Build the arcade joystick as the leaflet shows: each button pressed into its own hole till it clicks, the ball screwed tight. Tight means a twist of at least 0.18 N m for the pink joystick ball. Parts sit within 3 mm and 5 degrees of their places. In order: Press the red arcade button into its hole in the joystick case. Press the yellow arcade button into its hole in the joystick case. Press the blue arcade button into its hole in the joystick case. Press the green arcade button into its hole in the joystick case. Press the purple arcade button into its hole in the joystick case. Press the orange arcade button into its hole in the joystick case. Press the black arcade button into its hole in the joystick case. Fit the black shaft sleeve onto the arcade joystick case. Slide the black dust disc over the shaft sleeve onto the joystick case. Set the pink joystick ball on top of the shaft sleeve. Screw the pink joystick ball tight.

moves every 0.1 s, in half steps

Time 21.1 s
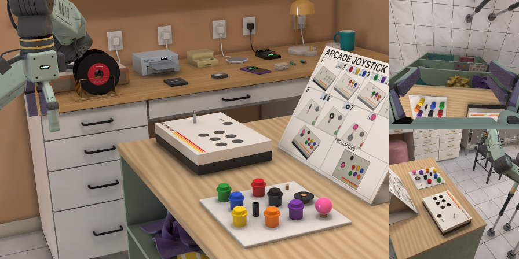C518 R422588560500600500457500590120e420561643

hold
B502498500
B508493500
B515485500
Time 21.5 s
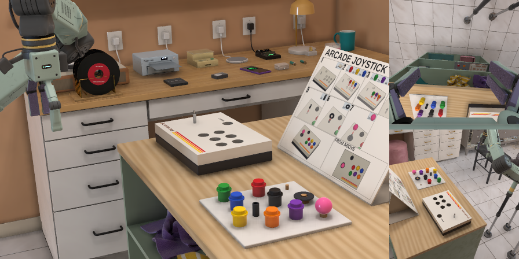C518 R425588559500600500457500590120e422561643

B523478500
B530471500
B536466499
B539462499
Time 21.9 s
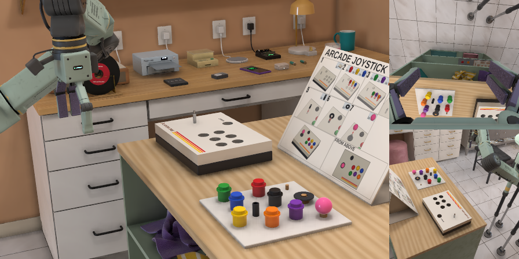C518 R442588553500600500457500591120e437561638

B541460499
B542460500
B542461500
B540462500
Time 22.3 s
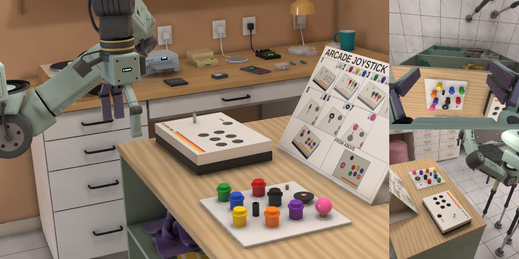C518 R465588545500600500458500591120e460561630

B537464500
B531470500
B526476500
B519483499
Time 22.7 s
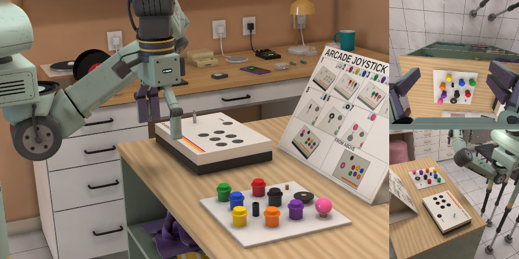C518 R482589539500600500458500591120e479561623

B511490499
hold
hold
hold
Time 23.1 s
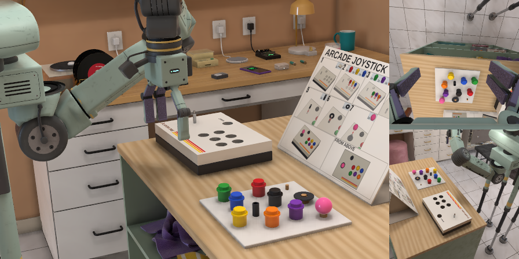C518 R484588538500600500458500591120e482561622

hold
hold
R510508511500502500495
R521518523500506500483
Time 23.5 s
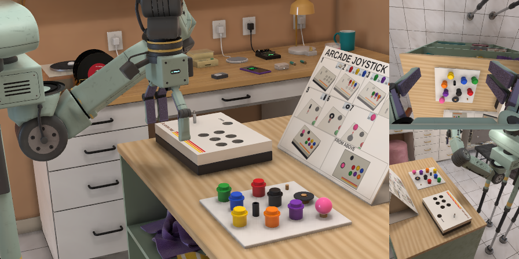C518 R485590540500600500459500591117e482561623

R541532540500510500500
R556542554500514500476
R562550563500514500500
R564552564500516500479
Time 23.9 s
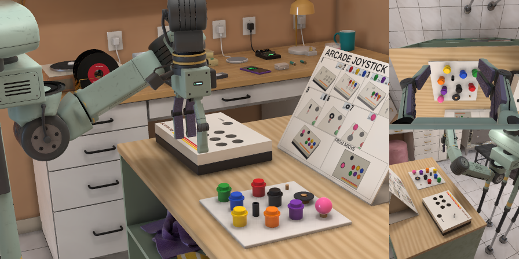C518 R497599551500600500468500595089e485570633

R565552565500516500500e491530558
R565552565500516500476e480516561
R566552568501516498500e482520555
R566552568501516498478e486528548
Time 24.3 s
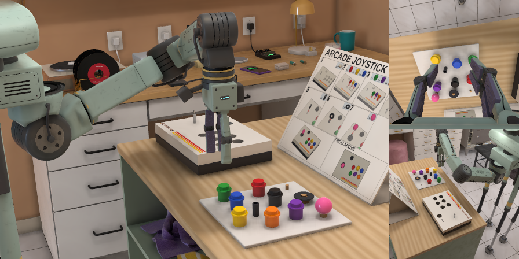C518 R510610565500600499480500598060e482577645

R565550565500516500500e485522543
R565552565500516500486e477504540
R562550563501512498500e481506533
R560546562501508498500e489518529
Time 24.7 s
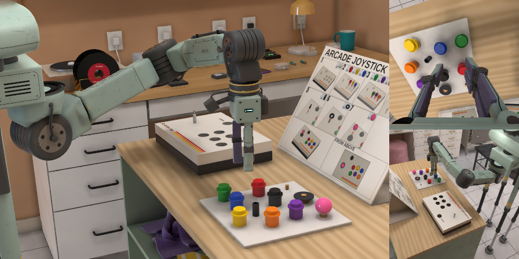C518 R522619577499600500489500599043e479580653

R547534546501506498500e495522518
R532524532e497516512
R515510517
hold
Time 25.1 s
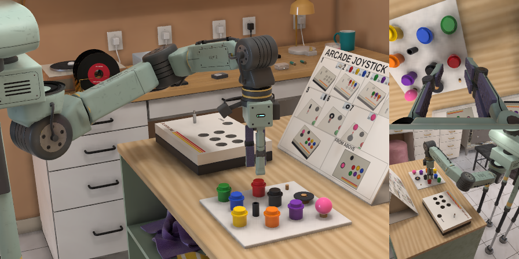C518 R529625584500600500492500600043e478583656

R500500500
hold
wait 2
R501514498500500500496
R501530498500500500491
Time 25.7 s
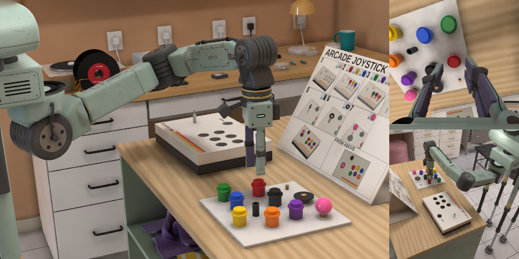C518 R529625584500600500491500600043e478584656

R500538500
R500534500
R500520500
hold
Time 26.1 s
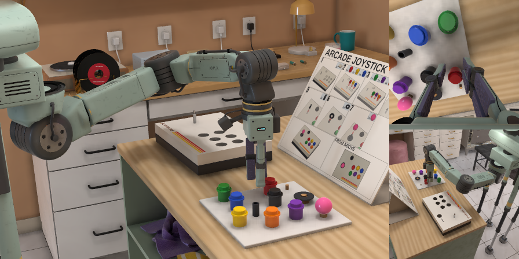C518 R529632584500600500491500600034e479588657

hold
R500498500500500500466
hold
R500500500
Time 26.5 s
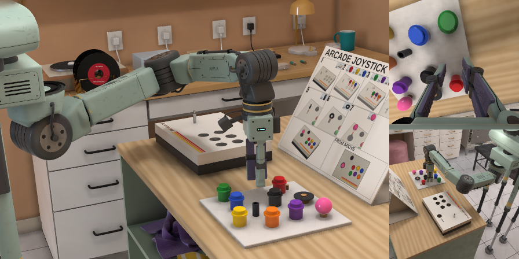C518 R530632584500600500491500600029e479588657

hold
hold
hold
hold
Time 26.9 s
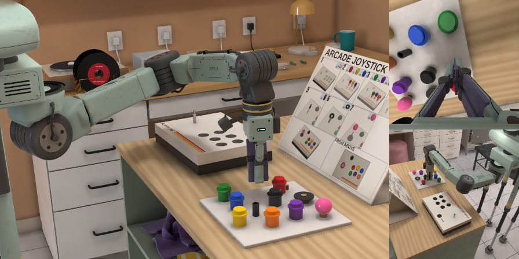C518 R530632584500600500491500600000e479588657

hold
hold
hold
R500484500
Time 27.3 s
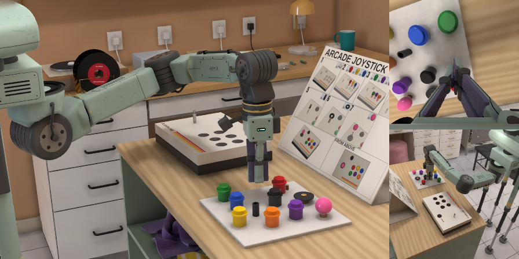C518 R529632584500600500491500600000e479588657

R500466500500502500510e499482494
R506452502500508500500e499474490
R513450501500516500525e501476487
R522464502500526500500e508490484
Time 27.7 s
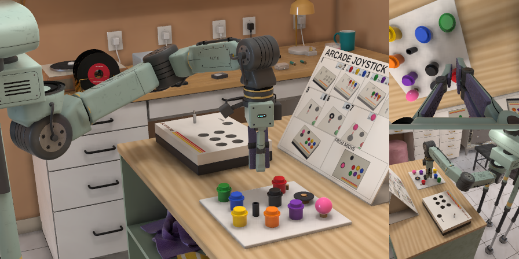C518 R531623585500600500497500600012e478583655

R526486504500532500528e507500488
R532502506500536500500
R533510507500532500513
R533518504500522500500
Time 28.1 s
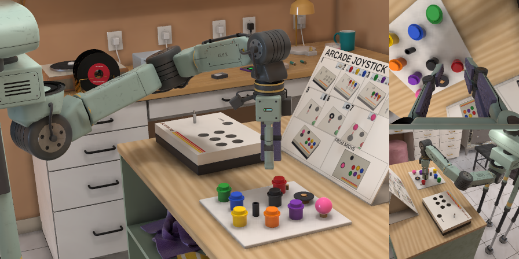C518 R537622586500600500521500598042e481585652

R528522504500510500500
R517514503
hold
hold
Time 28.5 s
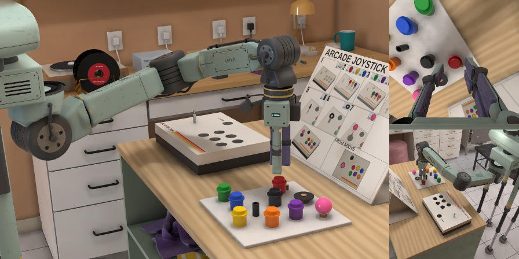C518 R541625586499600500526500597042e482587651

R500500500
R500502500500500500496
R502514501
R502526501501500498492
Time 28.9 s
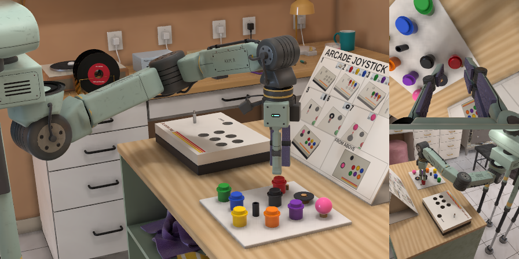C518 R541626586500600500526500597038e482587651

R502532501
R502530501
R502520501
hold
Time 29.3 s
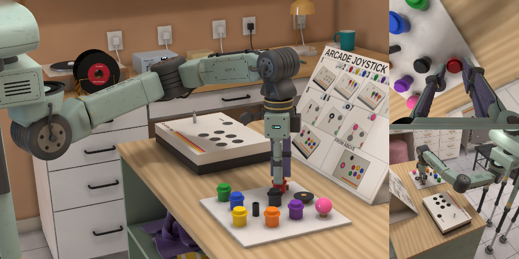C518 R541632587500600500526500597034e482590652

R500500500
R500500500500500500466
hold
hold
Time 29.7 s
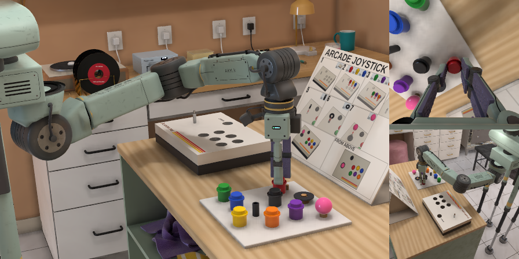C518 R541632587500600500526500597025e482591652

hold
hold
hold
hold
